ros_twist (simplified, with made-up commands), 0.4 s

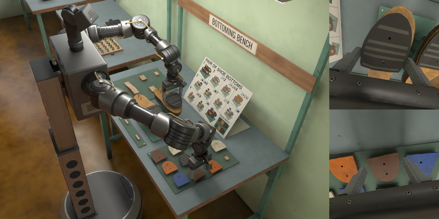R 427 -506 41, 0 0 -100, -99 -15 0, 79. L 511 -70 180, 0 1 -100, -100 -5 0, 97. Base. Camera -173 -1308 1315, 34 67 -66, 89 -45 0

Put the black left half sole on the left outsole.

right_twist: {linear: {x: 0.000, y: 0.000, z: 0.000}, angular: {x: 0.00, y: 0.00, z: 0.00}}
right_gripper: {position: 0.079}
left_twist: {linear: {x: -0.013, y: -0.026, z: -0.019}, angular: {x: 0.00, y: 0.00, z: 0.00}}
left_gripper: {position: 0.097}
cmd_vel: {linear: {x: 0.000, y: 0.000}, angular: {z: 0.000}}
